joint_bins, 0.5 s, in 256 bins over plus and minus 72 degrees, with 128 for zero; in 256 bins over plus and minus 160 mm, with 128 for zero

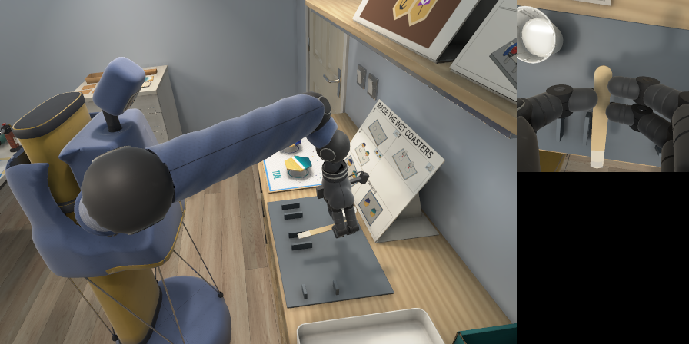R joints 141 43 -127 111 -72 29 -128, 724 -280 98, 11 7 -99, 19 -98 -5, 9, tips 0 -17 159, 15 14 160, -15 14 160. Torso joints 461. Base. Camera 574 -976 746, -7 83 -55, 100 2 -8

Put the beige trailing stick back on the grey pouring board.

131 135 115 120 115 134 110 10 128 128 128 128 128 128 128 128 128 128 128 128 128
